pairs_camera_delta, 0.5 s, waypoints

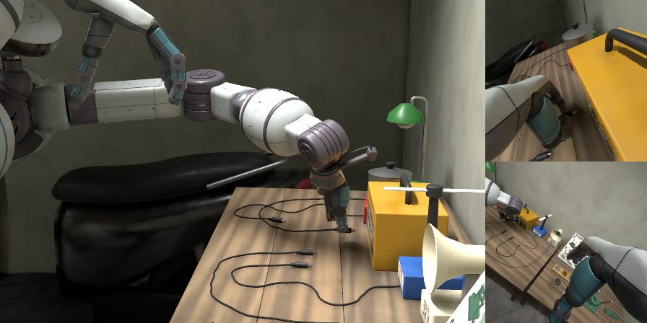R -172 -106 1060, 0 98 22, 100 0 1, 119, tips 21 -14 152, 30 130 154, 6 130 155. L 229 163 1637, 17 98 11, -1 12 -99, 0, tips 24 -43 133, 27 -70 135, 9 -55 81. Base. Camera 558, 0 -98 -22

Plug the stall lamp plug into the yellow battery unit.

R: position x=+0 y=+0 z=+0 rotation rx=+0.1 ry=+0.0 rz=+0.0 | L: position x=+34 y=+1 z=-3 rotation rx=+0.3 ry=+0.5 rz=-0.2 grip=+1 thumb thumb_x=+1 thumb_y=-6 thumb_z=-2 index index_x=+1 index_y=+7 index_z=-3 middle middle_x=+0 middle_y=+0 middle_z=-1 | base forward=+0 left=+0 turn_left=+0.0
